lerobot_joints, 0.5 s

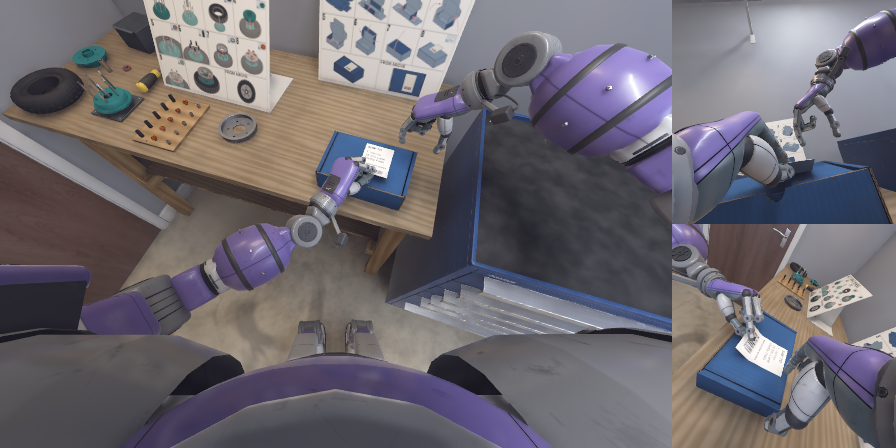R joints 66 54 -60 93 89 -62 -35, 475 -201 127, -2 -4 -100, 43 90 -5, 45, tips 15 6 124, 15 87 126, 6 44 74, -10 41 66. L joints 24 24 -59 97 78 23 -34, 424 -85 89, 55 -69 -47, -58 10 -81, 0, tips 16 -39 124, 17 -51 126, 6 -44 67, -10 -42 60. Torso joints 524. Base. Head 0 66. Camera 81 -1 537, 41 0 -91, 0 -100 0
{"right_j1.pos": 65.7, "right_j2.pos": 53.8, "right_j3.pos": -60.2, "right_j4.pos": 93.2, "right_j5.pos": 89.0, "right_j6.pos": -62.1, "right_j7.pos": -35.3, "right_grip.pos": 47, "right_thumb_x.pos": 14.9, "right_thumb_y.pos": 5.6, "right_thumb_z.pos": 124.5, "right_index_x.pos": 15.1, "right_index_y.pos": 87.5, "right_index_z.pos": 125.5, "right_middle_x.pos": 6.1, "right_middle_y.pos": 43.7, "right_middle_z.pos": 74.4, "right_ring_x.pos": -10.0, "right_ring_y.pos": 40.5, "right_ring_z.pos": 66.2, "left_j1.pos": 24.2, "left_j2.pos": 24.4, "left_j3.pos": -59.3, "left_j4.pos": 96.5, "left_j5.pos": 78.0, "left_j6.pos": 23.0, "left_j7.pos": -33.7, "left_grip.pos": 0, "left_thumb_x.pos": 15.7, "left_thumb_y.pos": -39.4, "left_thumb_z.pos": 124.1, "left_index_x.pos": 17.1, "left_index_y.pos": -51.0, "left_index_z.pos": 125.6, "left_middle_x.pos": 6.4, "left_middle_y.pos": -44.0, "left_middle_z.pos": 67.5, "left_ring_x.pos": -10.0, "left_ring_y.pos": -41.5, "left_ring_z.pos": 60.1, "t1.pos": 524.5, "forward.pos": 0.0, "left.pos": 0.0, "turn_left.pos": 0.0, "pan.pos": -0.1, "tilt.pos": 65.8}

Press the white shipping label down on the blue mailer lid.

{"right_j1.pos": 65.8, "right_j2.pos": 45.8, "right_j3.pos": -66.0, "right_j4.pos": 92.1, "right_j5.pos": 79.0, "right_j6.pos": -60.7, "right_j7.pos": -26.7, "right_grip.pos": 46, "right_thumb_x.pos": 14.9, "right_thumb_y.pos": 5.7, "right_thumb_z.pos": 124.5, "right_index_x.pos": 15.1, "right_index_y.pos": 87.7, "right_index_z.pos": 125.5, "right_middle_x.pos": 6.1, "right_middle_y.pos": 43.7, "right_middle_z.pos": 74.2, "right_ring_x.pos": -10.0, "right_ring_y.pos": 40.6, "right_ring_z.pos": 65.9, "left_j1.pos": 26.8, "left_j2.pos": 26.2, "left_j3.pos": -61.4, "left_j4.pos": 96.0, "left_j5.pos": 75.8, "left_j6.pos": 22.8, "left_j7.pos": -28.6, "left_grip.pos": 0, "left_thumb_x.pos": 15.3, "left_thumb_y.pos": -39.0, "left_thumb_z.pos": 124.3, "left_index_x.pos": 17.1, "left_index_y.pos": -51.8, "left_index_z.pos": 125.5, "left_middle_x.pos": 6.4, "left_middle_y.pos": -44.0, "left_middle_z.pos": 67.0, "left_ring_x.pos": -10.0, "left_ring_y.pos": -41.5, "left_ring_z.pos": 60.2, "t1.pos": 524.9, "forward.pos": 0.1, "left.pos": 0.1, "turn_left.pos": 0.0, "pan.pos": -0.1, "tilt.pos": 65.8}
